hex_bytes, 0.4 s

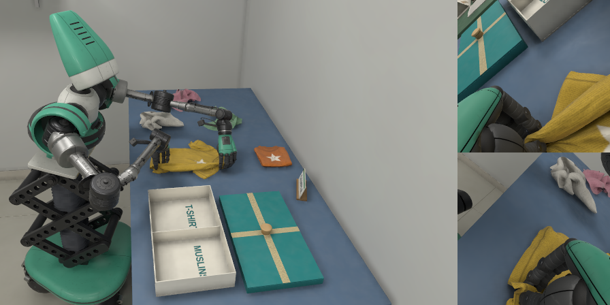R -242 968 1442, 0 100 0, -18 0 98, 0, tips 18 40 125, 22 55 126, 7 53 126, -13 47 122, -28 49 110. L 35 971 1473, -1 100 0, -19 0 98, 0, tips 15 -39 124, 22 -53 126, 3 -48 126, -13 -47 121, -27 -49 109. Base. Camera 990, 4 52 85, 100 -7 0

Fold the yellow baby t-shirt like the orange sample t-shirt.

83D8386EC72D7F7803FFF8008008008008008008008008008008008008008008007FF8596E977D8097FFFFF800800800800800800800800800800800800800800800800800800
